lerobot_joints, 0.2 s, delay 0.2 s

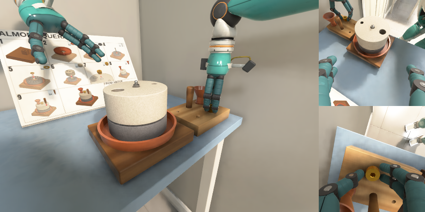R joints 102 38 -78 66 90 -84 -111, 598 -93 854, 0 0 -100, -94 33 0, 28, tips 0 -23 146, 12 22 146, -12 22 147. L joints 70 64 -21 75 -67 105 -165, 519 267 994, -17 -65 -74, -97 26 -1, 126, tips 0 76 146, 12 -74 147, -12 -75 146. Torso joints 432. Base. Head 8 22. Camera 195 13 1005, 92 13 -37, 14 -99 0
{"right_j1.pos": 101.5, "right_j2.pos": 38.0, "right_j3.pos": -77.7, "right_j4.pos": 66.3, "right_j5.pos": 90.1, "right_j6.pos": -83.6, "right_j7.pos": -110.6, "right_grip.pos": 22, "right_thumb_x.pos": 0.0, "right_thumb_y.pos": -23.2, "right_thumb_z.pos": 145.6, "right_index_x.pos": 11.5, "right_index_y.pos": 22.1, "right_index_z.pos": 146.5, "right_middle_x.pos": -11.5, "right_middle_y.pos": 21.9, "right_middle_z.pos": 146.5, "left_j1.pos": 69.9, "left_j2.pos": 63.6, "left_j3.pos": -21.3, "left_j4.pos": 74.8, "left_j5.pos": -67.2, "left_j6.pos": 104.9, "left_j7.pos": -164.7, "left_grip.pos": 100, "left_thumb_x.pos": 0.0, "left_thumb_y.pos": 75.6, "left_thumb_z.pos": 145.6, "left_index_x.pos": 11.5, "left_index_y.pos": -74.0, "left_index_z.pos": 146.7, "left_middle_x.pos": -11.5, "left_middle_y.pos": -74.5, "left_middle_z.pos": 146.2, "t1.pos": 431.5, "forward.pos": 0.0, "left.pos": 0.0, "turn_left.pos": 0.0, "pan.pos": 7.9, "tilt.pos": 21.9}

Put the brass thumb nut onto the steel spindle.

{"right_j1.pos": 101.6, "right_j2.pos": 38.0, "right_j3.pos": -77.7, "right_j4.pos": 66.3, "right_j5.pos": 90.1, "right_j6.pos": -83.6, "right_j7.pos": -110.6, "right_grip.pos": 4, "right_thumb_x.pos": 0.0, "right_thumb_y.pos": -16.8, "right_thumb_z.pos": 145.6, "right_index_x.pos": 11.5, "right_index_y.pos": 14.3, "right_index_z.pos": 146.5, "right_middle_x.pos": -11.5, "right_middle_y.pos": 15.6, "right_middle_z.pos": 146.5, "left_j1.pos": 69.9, "left_j2.pos": 63.6, "left_j3.pos": -21.3, "left_j4.pos": 74.8, "left_j5.pos": -67.2, "left_j6.pos": 104.9, "left_j7.pos": -164.7, "left_grip.pos": 100, "left_thumb_x.pos": 0.0, "left_thumb_y.pos": 75.8, "left_thumb_z.pos": 145.7, "left_index_x.pos": 11.5, "left_index_y.pos": -73.9, "left_index_z.pos": 146.8, "left_middle_x.pos": -11.5, "left_middle_y.pos": -74.4, "left_middle_z.pos": 146.3, "t1.pos": 431.5, "forward.pos": 0.1, "left.pos": 0.0, "turn_left.pos": 0.0, "pan.pos": 7.9, "tilt.pos": 21.9}
